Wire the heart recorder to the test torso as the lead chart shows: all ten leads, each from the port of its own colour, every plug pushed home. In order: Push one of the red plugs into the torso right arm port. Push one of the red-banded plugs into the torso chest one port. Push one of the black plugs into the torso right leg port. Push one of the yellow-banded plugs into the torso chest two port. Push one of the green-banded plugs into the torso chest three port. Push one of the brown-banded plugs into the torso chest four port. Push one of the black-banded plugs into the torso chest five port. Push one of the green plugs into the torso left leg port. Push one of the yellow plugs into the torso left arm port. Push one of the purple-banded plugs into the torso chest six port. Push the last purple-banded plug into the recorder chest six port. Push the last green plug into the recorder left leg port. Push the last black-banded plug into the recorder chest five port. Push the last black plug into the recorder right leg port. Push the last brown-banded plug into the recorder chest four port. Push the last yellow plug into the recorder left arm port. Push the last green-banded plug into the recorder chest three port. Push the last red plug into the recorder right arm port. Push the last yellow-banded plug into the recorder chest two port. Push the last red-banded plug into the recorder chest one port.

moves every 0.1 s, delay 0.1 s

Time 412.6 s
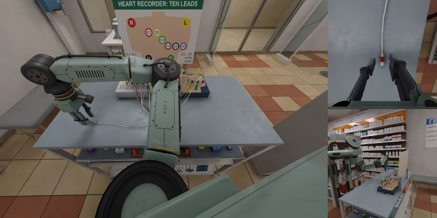C550 R413606324500600500499500400032e501555335

R504514500e507505501
R501511500e502501500
R500509500500499500483
hold
R500502500
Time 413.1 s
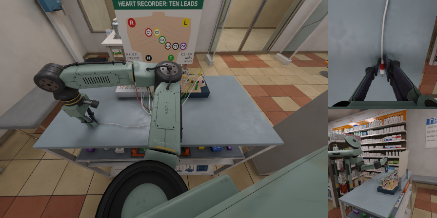C550 R414612324500600500500500400016e503558336

hold
hold
hold
hold
hold
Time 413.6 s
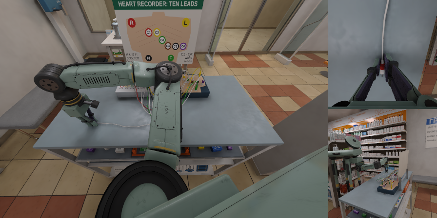C550 R414612324500600500500500400011e503558336

R500493501
R500481501
R501462502502499499500
R502451505504496497500e494471493
R505456512509491493500e491467491
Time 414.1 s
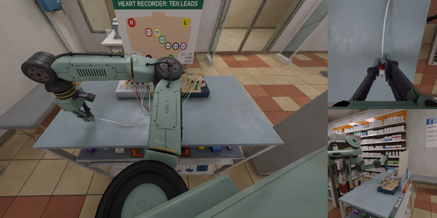C550 R414600325501600502502502400010e503555335

R509468521515485489500e490469490
R510482525518482488500
R510491526519482488500
R510495526519482487500
R511495526520482486500
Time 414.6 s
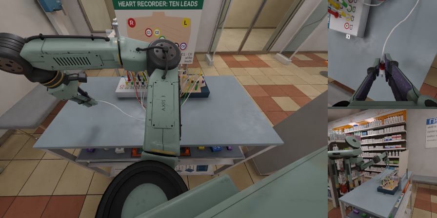C550 R419587337515593533533527409010e499541330

R510495525519483485500e500481491
R511494526518483484500
R511494527518484482500
R511494527518485481500e498493496
R510494526518487480500e497499500
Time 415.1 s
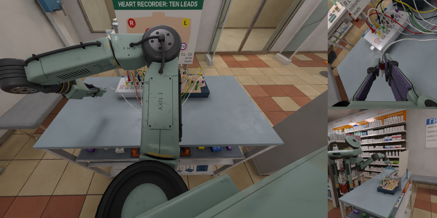C550 R425585351524569568568538438010e499532326

R510494525517489480500e496498499
R510494525517490478500e496501501
R510494525516491477500e496501501
R510495524516491477500e498504502
R509496525516492478500e499502501
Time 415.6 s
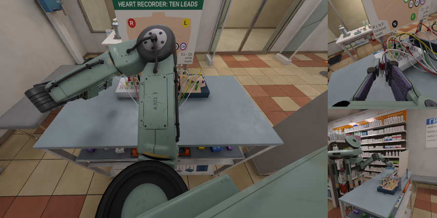C550 R430581365529533590591520463010e497532326

R510504527515492480500e502508504
R509512528512493483500e506519510
R508521525508496489500e507527513
R506524519504498495500e504524511
R504519512e502514506
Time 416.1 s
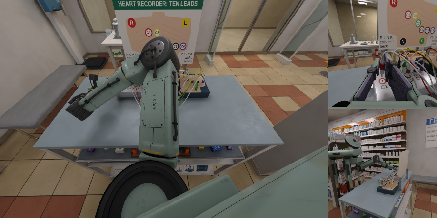C550 R435587379524504597597499476010e498539330

R502512506
R501506503
R500502502
hold
hold
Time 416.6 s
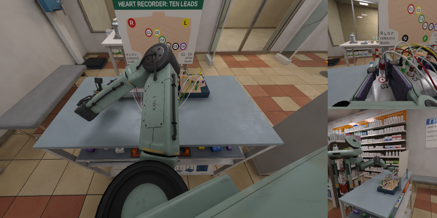C550 R435591382524504597597498476010e499543331

hold
R500502499
R500504499
R500505500
R500504500
R500504500
R500505500
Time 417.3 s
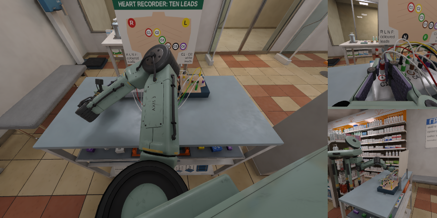C550 R436593382524504597597498476010e498544332

R500504500
hold
hold
hold
R499503500498500501500
R499503500495500501500
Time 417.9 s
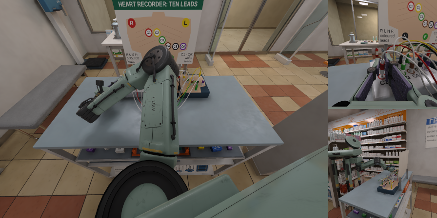C550 R436594382524504597597498476010e498545332

R499504499492500502500
R499505499491500502500
R499506499493500502500
R499508499
R499511499
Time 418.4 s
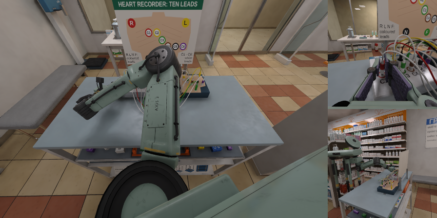C550 R436595382525514596597498476011e501545332

R499512499
R499512499
hold
hold
R499504500
